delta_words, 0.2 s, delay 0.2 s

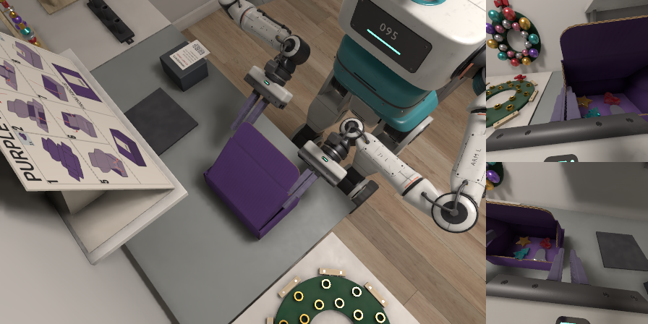R -17 840 485, -58 60 -55, -67 3 74, 15. L 105 863 275, -70 27 -67, -70 -4 71, 2. Base. Camera 1767, 0 91 41, 100 0 0

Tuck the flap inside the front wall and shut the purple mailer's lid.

R left 31 up 74 away 1 tipaway 17 ccw 21 tipright 5 open 29 L down 2 near 1 tipaway 1 close 2 B500500500
